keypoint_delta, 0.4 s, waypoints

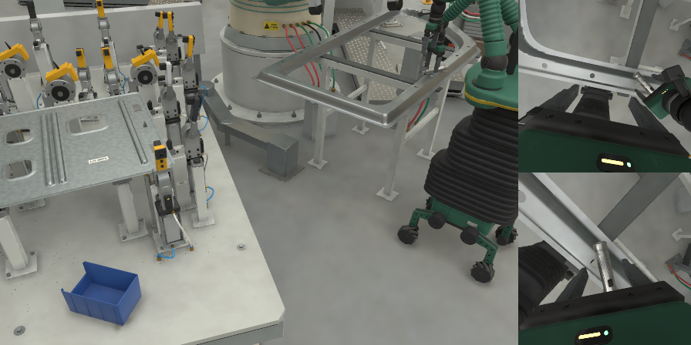R 1006 1073 2487, 1 100 -1, -30 1 95, 75. L 912 905 2351, 0 100 0, 66 0 75, 110. Base. Camera 1442, 0 59 80, 100 0 0

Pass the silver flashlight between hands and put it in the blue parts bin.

R500522499498501501500500502 L501500500 B500500500
